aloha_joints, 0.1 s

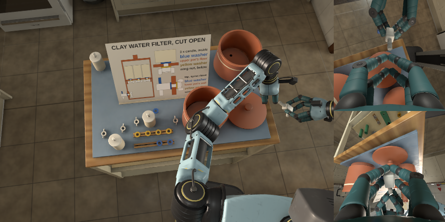R joints 46 54 -51 100 -81 64 41, 498 -136 976, 11 69 -72, -98 18 2, 0, tips 19 -5 130, 19 8 130, -19 18 131, -19 -18 131. L joints 56 0 -37 71 60 -106 48, 511 -38 1019, -15 -42 -90, -99 5 14, 0, tips 18 3 129, 19 -9 129, -19 -6 130, -19 6 130. Torso joints 746. Base. Camera 78 295 1941, 31 6 -95, 18 -98 0
[0.985, 0.006, -0.638, 1.243, 1.041, -1.844, 0.830, 0.00, 0.018, 0.003, 0.129, 0.019, -0.009, 0.129, -0.019, -0.006, 0.130, -0.019, 0.006, 0.130, 0.804, 0.945, -0.896, 1.744, -1.410, 1.124, 0.710, 0.00, 0.019, -0.005, 0.130, 0.019, 0.008, 0.130, -0.019, 0.018, 0.131, -0.019, -0.018, 0.131, 0.746, 0.000, 0.000, 0.000]

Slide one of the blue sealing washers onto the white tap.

[0.986, 0.005, -0.637, 1.247, 1.043, -1.848, 0.835, 0.00, 0.018, 0.001, 0.129, 0.019, -0.006, 0.129, -0.019, 0.000, 0.128, -0.019, 0.000, 0.128, 0.807, 0.947, -0.894, 1.747, -1.408, 1.127, 0.713, 0.00, 0.019, -0.004, 0.129, 0.019, 0.005, 0.129, -0.019, 0.012, 0.130, -0.019, -0.013, 0.130, 0.746, 0.000, 0.000, 0.000]
